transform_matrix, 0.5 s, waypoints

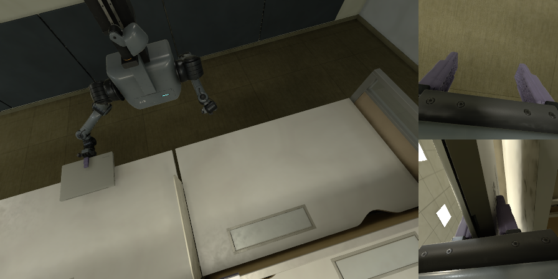R 183 -621 813, 100 0 7, 7 1 -100, 28. L -43 310 752, -52 0 -85, 0 100 0, 94. Base. Camera 860 180 2000, -46 4 -89, 27 96 -9
right matrix: -0.001 0.069 0.998 0.183 -1.000 0.005 -0.001 -0.621 -0.005 -0.998 0.069 0.813; gripper: 0.028
left matrix: -0.852 0.000 -0.523 -0.043 -0.001 1.000 0.002 0.310 0.523 0.002 -0.852 0.752; gripper: 0.094
base: 0.000 0.000 0.000

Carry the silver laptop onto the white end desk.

right matrix: -0.001 0.114 0.994 0.185 -1.000 0.000 -0.001 -0.622 0.000 -0.994 0.114 0.818; gripper: 0.000
left matrix: -0.853 0.000 -0.522 -0.042 -0.001 1.000 0.001 0.308 0.522 0.001 -0.853 0.751
base: 0.000 0.010 0.000
